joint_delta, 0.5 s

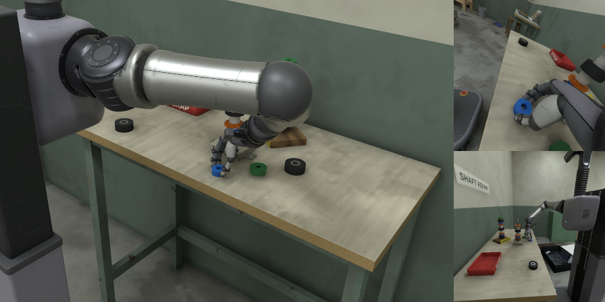R joints 123 76 26 118 -49 -38 -49, 343 -175 815, -30 17 -94, 49 87 0, 26, tips 13 18 104, 20 57 106, 6 57 105, -9 35 47. Torso joints 741. Base. Camera -429 -761 1396, 70 52 -48, 61 -79 4

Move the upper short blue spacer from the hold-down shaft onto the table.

R581531493512475433554511t500494500i500506500m500506500r500499500 B500500500
